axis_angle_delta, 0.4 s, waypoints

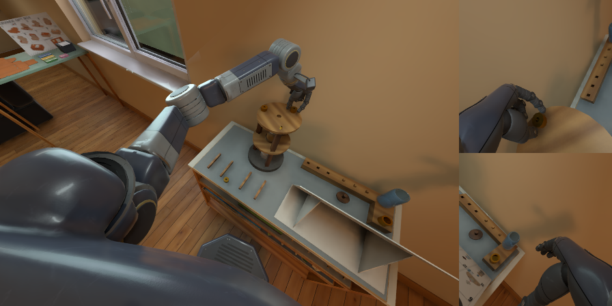R 392 -572 300, 0 0 -100, 100 0 0, 96, tips 15 -12 123, 21 106 124, 4 106 125, -13 107 122, -28 104 102. L 662 -17 323, 0 0 -100, -74 68 0, 5, tips -1 -32 124, 31 -60 126, 6 -45 69, -10 -42 62, -22 -41 56. Base. Head 23 55. Camera 100 26 723, 53 23 -82, 39 -92 0

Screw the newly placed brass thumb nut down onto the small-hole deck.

right position: 0.0 0.0 0.0; rotation: -0.93 0.36 0.00 0.1
left position: 0.0 0.0 0.0; gripper: 1.8; thumb: 1.6 0.8 0.0; index: -1.5 -0.8 0.0; middle: 0.0 0.0 0.0; ring: 0.0 0.0 0.0; little: 0.0 0.0 0.0
base: 0.0 0.0 0.0
